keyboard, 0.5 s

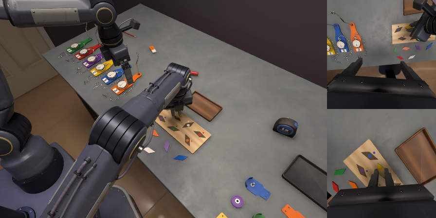R -7 670 489, -5 100 8, 98 3 20, 17. L -190 480 545, 0 100 0, 53 0 -85, 110. Camera 700, -7 79 60, 100 9 0

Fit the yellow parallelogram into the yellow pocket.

R> d3 f8 s5 x7
